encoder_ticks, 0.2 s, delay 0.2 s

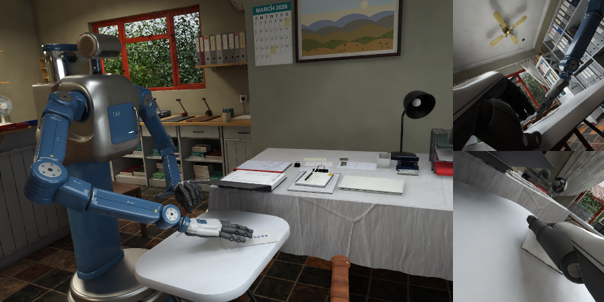R joints 54 48 -92 93 28 -12 44, 729 -150 625, 18 25 -95, 74 60 29, 40, tips 79 147 106, 38 199 143, 6 217 145, -25 206 138, -56 172 124. L joints -18 44 -42 116 51 28 -33, 459 80 697, 70 -49 -52, -42 31 -86, 36, tips 21 -38 176, 30 -95 178, 6 -95 178, -18 -96 173, -39 -99 155. Torso joints 332. Camera 1390 -1308 1346, -44 87 -22, 90 44 -7
2662,2595,1004,3102,2366,1916,2549,40,79,147,106,38,199,143,6,217,145,-25,206,138,-56,172,124,1843,2546,1565,3363,2626,2372,1674,36,21,-38,176,30,-95,178,6,-95,178,-18,-96,173,-39,-99,155,332

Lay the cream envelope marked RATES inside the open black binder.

2644,2591,1018,3092,2356,1917,2551,39,79,148,106,38,204,138,6,217,145,-25,206,138,-57,175,120,1843,2546,1565,3363,2626,2372,1674,35,21,-38,176,30,-95,178,6,-95,178,-18,-96,173,-39,-99,155,332
